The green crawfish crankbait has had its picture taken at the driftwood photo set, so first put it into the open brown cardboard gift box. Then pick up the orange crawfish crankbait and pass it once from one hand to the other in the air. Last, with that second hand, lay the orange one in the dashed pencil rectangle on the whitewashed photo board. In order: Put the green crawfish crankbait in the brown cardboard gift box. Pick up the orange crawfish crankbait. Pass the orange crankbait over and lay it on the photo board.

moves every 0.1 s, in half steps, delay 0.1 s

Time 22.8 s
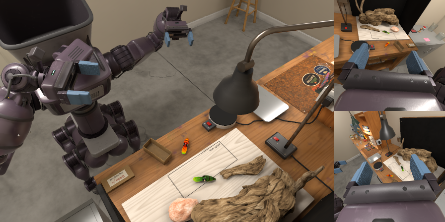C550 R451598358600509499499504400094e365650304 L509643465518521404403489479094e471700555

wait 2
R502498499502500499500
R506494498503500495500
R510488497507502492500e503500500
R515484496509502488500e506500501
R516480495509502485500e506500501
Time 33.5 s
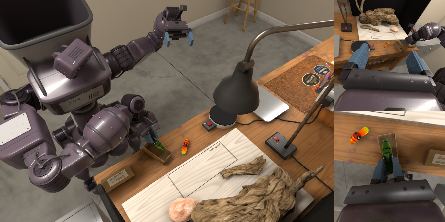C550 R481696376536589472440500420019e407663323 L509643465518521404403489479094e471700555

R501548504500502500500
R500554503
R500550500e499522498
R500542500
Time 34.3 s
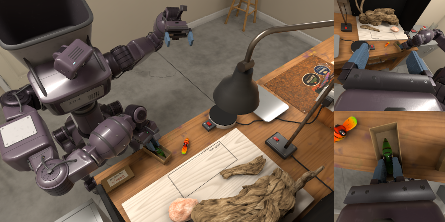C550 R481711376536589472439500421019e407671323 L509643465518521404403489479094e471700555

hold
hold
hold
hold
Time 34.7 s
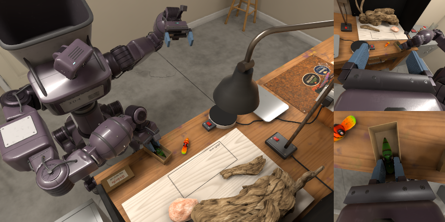C550 R481711376536589472439500421024e407672323 L509643465518521404403489479094e471700555

hold
hold
R500490500 L507512492500500500460
R500478500 L516526485503502500460
R502462499500496497500 L530548474504504499460
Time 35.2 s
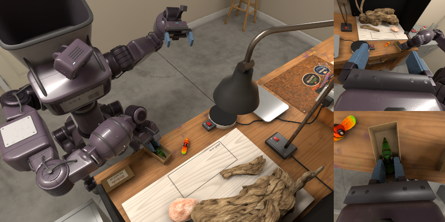C550 R481710376536589472439500421024e407671323 L510644464518521404403489479094e472701554

R500454497499488496520 L544566463506504498500
R502452493495478494500 L549578449506504498461
R502458493494470492500 L547582440507504499500
R504460492494466489500 L542584431507504499500
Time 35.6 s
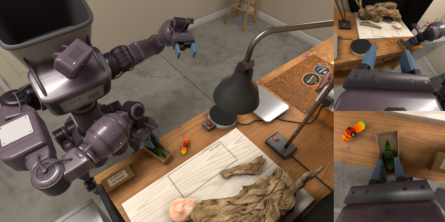C550 R481702375540588474445500416026e405667322 L517656457515524404402490482053e474704552

R503462490494462489500 L536584426507504499500
R503462490494462489500 L528584419508504497500
R503462490494462489500 L520584415509504498500
R503462490494462489500e465482479 L509578411510508497500
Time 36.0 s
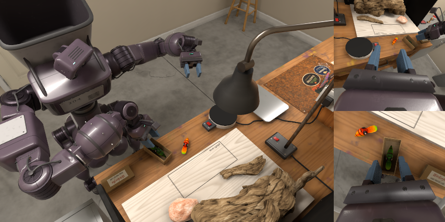C550 R482693373554583483472499404044e398662316 L525675439512529405401492485042e483706546

R501464489494462489500e463484479 L498570410513510497500
R501464489494462489500e463488479 L484556408519514495500
R501466489494460489500e464492480 L471542408525518496500
R501464489494460489500e464492483 L459532410529522495500
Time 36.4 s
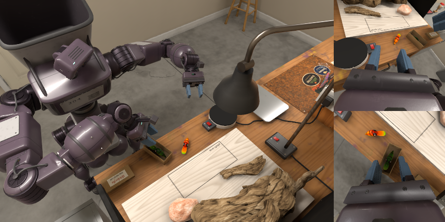C550 R482685371563578495498495400044e390659312 L524688421505539408400496493042e498698539

R501464489494462487500e465494484 L456526415531524494500
R500462490494462487500 L465524420532526492500
R500466490494462489500 L481524421532526492500
R501466489494464489500 L498522423531524494500
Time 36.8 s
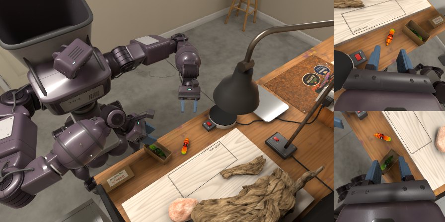C550 R482678369568572510525489404044e384658309 L517694404492558419401500510042e517678524

R501466492494464489500 L504518431528520496500
R498466491495466491500 L505512448522516495500e539384421
R498470491495468491500 L504508463515512496500e520404438
R499476493497474492500 L505504481509506498500e507436461
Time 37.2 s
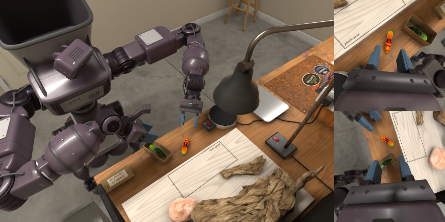C550 R482671367569569524547483413044e380658307 L517698391483572432403500524042e526654508

R500480497497480492500 L507500492e500466484
R499490498498488497500
hold
R502498499
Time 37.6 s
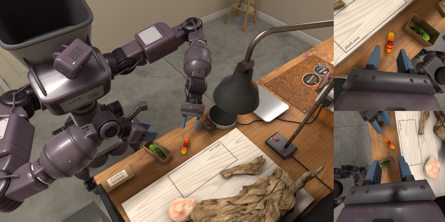C550 R482668366568566531556479420044e379659307 L518698390482573434403500525042e526650506

hold
hold
L500500500
hold
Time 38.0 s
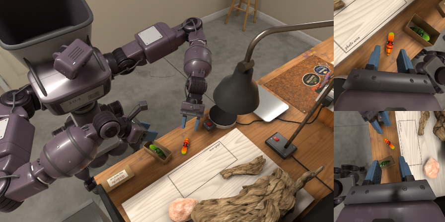C550 R482668366568567531557479420044e379659307 L518698390482573434403500525042e526650506

R500502500
hold
hold
hold
L498508497500500500497
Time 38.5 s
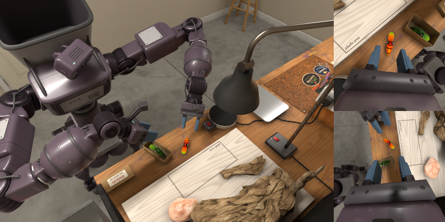C550 R482668366568567531557479420044e379659307 L518698389482573434403500525042e526650506

L495520494
L493536488499502498500
L492550483
L491556482500502500500
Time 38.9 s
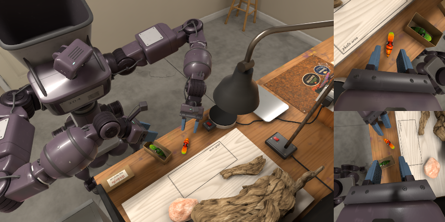C550 R482668366568567531557479420044e379659307 L516703388482573434404500526039e528658503

R500500500 L490552480
L490542485
L494534487
L498524491
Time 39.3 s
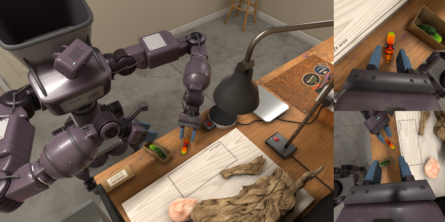C550 R482668366568567531557479420044e379659307 L514712384482573434404500527039e530668501

L499514496
L500506500
hold
L500502500
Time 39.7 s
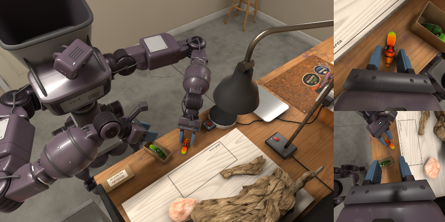C550 R482668366568567531557479420044e379659307 L514715383482573434404500527039e530672500

L500502500500500500478
L500500500
hold
hold
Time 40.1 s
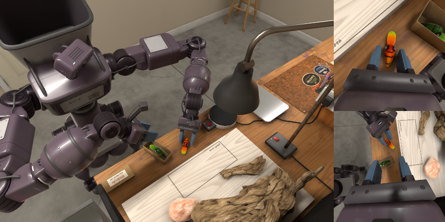C550 R482668366568567531557479420044e379659307 L514716383482573434404500527025e530672500

hold
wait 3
R510500503500494500500 L500488500
R521502507500488500500 L500472500
R536504513501482502500 L503446500499504496500
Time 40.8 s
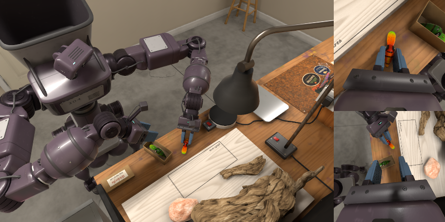C550 R483668366567567532558479421044e379659307 L514715383482573434404500527022e530671500

R548504516501476502500 L504424505498506494500
R558504518501470502500 L509406511497510490500
R559504520503468500500 L511402517494514487500
R548504516503474500500 L511420517496512488500
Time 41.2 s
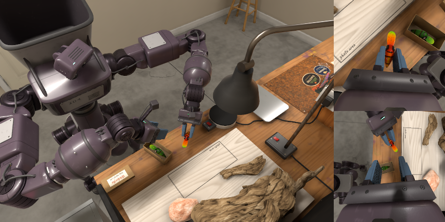C550 R492669370560567543570480431044e389662311 L515701384482573434405505531022e529661501

R536502510500482500500 L510446515497510490500e480440516
R528500506500486500500 L510462513497508492500e490492513
R527502509500486500500 L511464514498506494500
R531504511500484500500 L512464516498504494500
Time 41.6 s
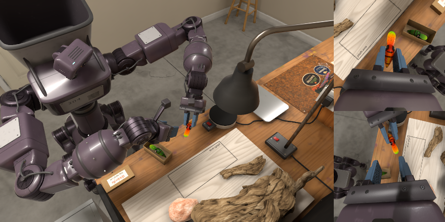C550 R501669372552567553581482444044e400665318 L518687388483572433408514538022e526651506

R543502512500480500500 L512462516498506494500
R547500514501476502500 L510470515498504494500
R538502513501480502500 L506484508
R523502507500488500500 L501496502
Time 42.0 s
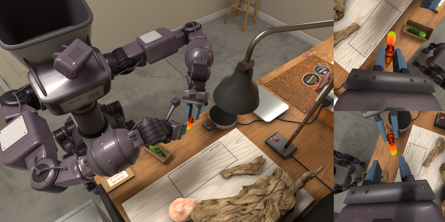C550 R509670375543567560588483457044e410666326 L520680391484572433410518540022e526658508

R508500501
hold
R501500502500500500500
hold
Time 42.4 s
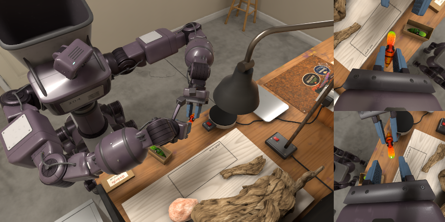C550 R511670376541567562590482460044e411665327 L520680391484572433410518540022e526658508

hold
hold
hold
R497498500 L500500500
hold
